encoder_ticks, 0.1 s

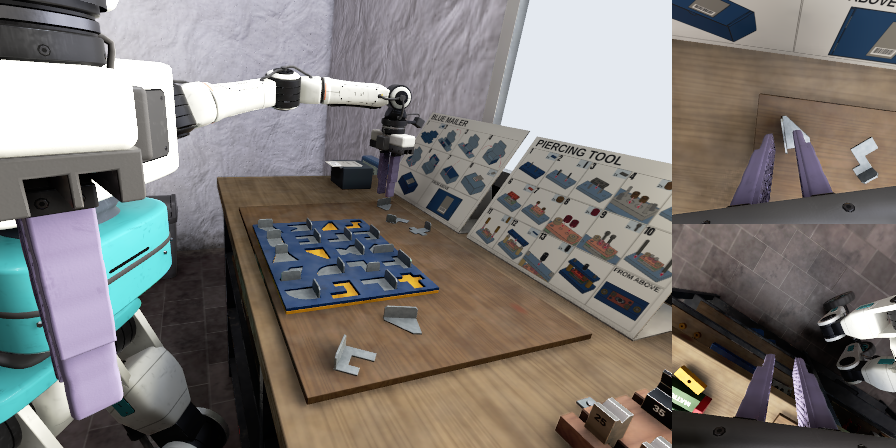R joints 112 65 -78 122 116 -111 8, 330 -275 181, 0 0 -100, -82 57 0, 24. L joints 113 65 -121 47 -77 89 27, 467 636 56, 0 1 -100, 72 -69 0, 24. Torso joints 290. Base. Camera 492 -420 350, -14 92 -36, 98 18 8
3317,2786,1163,3436,3364,785,2135,24,3334,2783,674,2588,1175,3062,2351,24,290,0,0,2048

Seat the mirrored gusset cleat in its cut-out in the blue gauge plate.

3317,2786,1163,3436,3364,785,2135,24,3333,2784,673,2591,1175,3061,2351,24,290,0,0,2048
